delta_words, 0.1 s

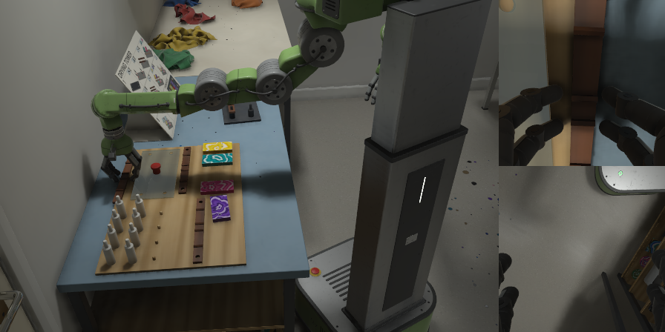R 496 864 1645, 0 100 0, -88 0 -47, 126, tips 18 -74 147, 18 74 147, -18 74 147, -18 -74 147. L -435 864 1177, 0 100 0, -100 0 -4, 36, tips 18 26 146, 18 -26 146, -18 -26 146, -18 26 146. Base. Camera 887, -3 58 81, 100 5 0

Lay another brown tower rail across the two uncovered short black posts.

R right 0 tipaway 0 L right 0 close 7t500495500i500505500m500504500r500495500 B500500500
